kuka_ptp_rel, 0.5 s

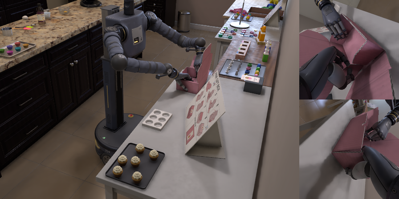R joints 81 48 -101 104 79 -23 -48, 564 -96 24, 57 7 -82, -8 100 4, 18, tips 13 42 123, 21 73 124, 4 78 124, -12 76 121, -27 89 109. L joints 47 35 -43 100 68 -69 -51, 571 110 48, 39 2 -92, -5 100 -1, 0, tips 18 -35 107, 19 -49 107, 6 -45 63, -11 -43 56, -22 -42 50. Torso joints 673. Base. Camera 1232 -1685 964, -44 74 -52, 85 52 3

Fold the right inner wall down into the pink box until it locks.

R: PTP_REL {A1 0.25, A2 -0.07, A3 -0.35, A4 -0.31, A5 1.74, A6 0.28, A7 -1.50}
R: GRIP(5.5)
R: SET_thumb({thumb_x 0.1, thumb_y -4.2, thumb_z 1.4})
R: SET_index({index_x -0.1, index_y 2.9, index_z 1.2})
R: SET_middle({middle_x -0.3, middle_y 1.4, middle_z 0.2})
L: PTP_REL {A1 0.04, A2 0.03, A3 0.03, A4 0.10, A5 0.02, A6 -0.06, A7 0.08}
L: GRIP(0.2)
